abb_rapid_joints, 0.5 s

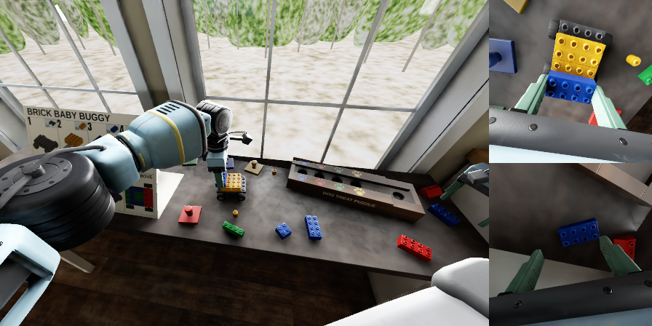R joints 125 100 -103 86 -91 85 -108, 326 -688 863, -1 0 -100, 100 6 -1, 81. L joints 118 -9 -97 42 95 -84 -54, 610 -48 873, 1 -1 -100, -97 26 -1, 62. Torso joints 383. Base. Camera 203 -21 1293, 72 -18 -67, -25 -97 0
T_ROB_R: MoveAbsJ [125.5,99.9,-102.9,85.5,-90.7,84.6,-107.6], vmax, fine, tool0;
T_ROB_R: g_MoveTo 81.5;
T_ROB_L: MoveAbsJ [117.9,-8.8,-97.1,42.0,94.6,-84.2,-54.1], vmax, fine, tool0;
T_ROB_L: g_MoveTo 62.4;
Set_torso [383.4];
Set_base [0.0,0.0,0.0];

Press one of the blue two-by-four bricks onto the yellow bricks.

T_ROB_R: MoveAbsJ [125.5,99.6,-102.9,85.2,-90.6,84.6,-107.6], vmax, fine, tool0;
T_ROB_L: MoveAbsJ [116.5,-9.6,-97.4,40.3,94.0,-83.5,-55.0], vmax, fine, tool0;
T_ROB_L: g_MoveTo 52.5;
Set_base [-0.1,0.0,0.0];
